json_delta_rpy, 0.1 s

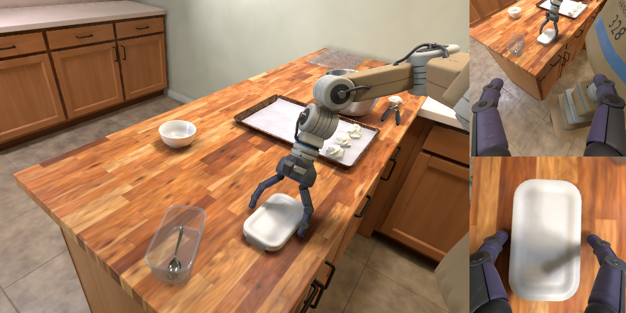R 208 -474 24, 35 36 -86, 71 -70 0, 116, tips 0 -66 146, 0 66 147. L 302 72 344, -14 -82 -55, -99 15 3, 126, tips 0 75 146, 0 -74 147. Camera 406 3 526, -15 -81 -56, -99 13 7

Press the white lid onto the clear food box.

{}
